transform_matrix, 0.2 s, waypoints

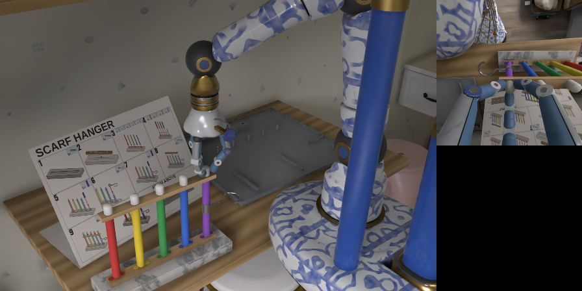R 255 281 237, -3 1 -100, 51 86 0, 16, tips 0 -15 147, 15 8 147, -13 8 147. Base. Camera -531 822 834, 70 -51 -49, -59 -81 0
matrix: -0.862 0.506 -0.029 0.255 0.505 0.863 0.012 0.281 0.031 -0.005 -1.000 0.237; gripper: 0.016; thumb: 0.000 -0.015 0.147; index: 0.015 0.008 0.147; middle: -0.013 0.008 0.147
base: 0.000 0.000 0.000

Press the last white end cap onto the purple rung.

matrix: -0.862 0.506 -0.029 0.255 0.506 0.863 0.012 0.281 0.031 -0.004 -1.000 0.238; gripper: 0.019; thumb: 0.000 -0.017 0.147; index: 0.016 0.009 0.147; middle: -0.015 0.008 0.146
